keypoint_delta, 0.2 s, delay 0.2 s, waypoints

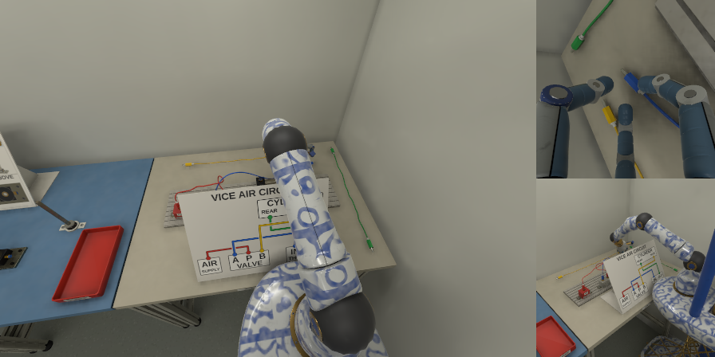R 178 688 694, 62 73 29, -66 68 -32, 31, tips 0 -24 147, 21 12 147, -21 12 147. Base. Head -8 50. Camera 736, 0 77 64, 100 0 0

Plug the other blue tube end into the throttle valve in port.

R509516507499504494505498498t500500500i500500499m500500500 B500500500 E500500
